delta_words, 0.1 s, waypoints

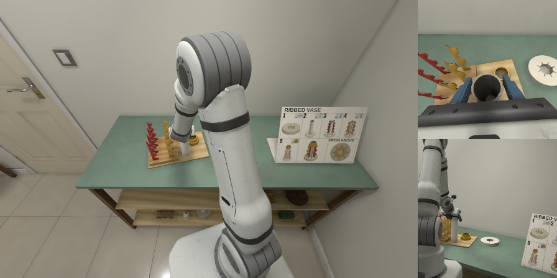R -132 562 603, -13 67 73, 99 1 16, 62. Camera 1525, 0 71 70, 100 0 0

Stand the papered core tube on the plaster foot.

R right 0 tipaway 0 close 4
